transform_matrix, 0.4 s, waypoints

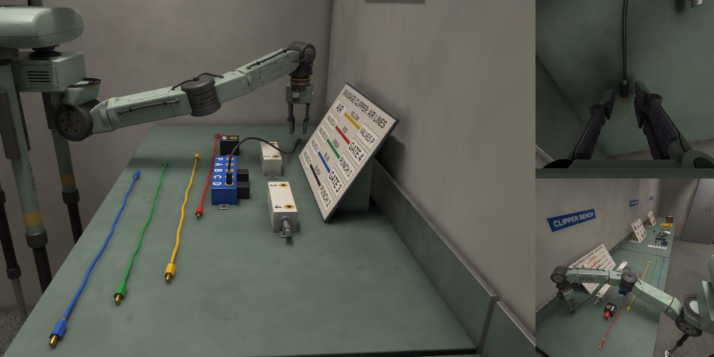R 882 146 58, 3 9 -100, -96 29 0, 30. Base. Camera 661 -1260 452, 8 92 -38, 100 -8 2
matrix: -0.292 -0.956 0.027 0.882 -0.952 0.293 0.088 0.146 -0.092 0.000 -0.996 0.058; gripper: 0.030
base: 0.000 0.000 0.000

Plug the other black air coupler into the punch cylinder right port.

matrix: -0.293 -0.956 0.027 0.883 -0.952 0.294 0.088 0.146 -0.092 0.000 -0.996 0.020
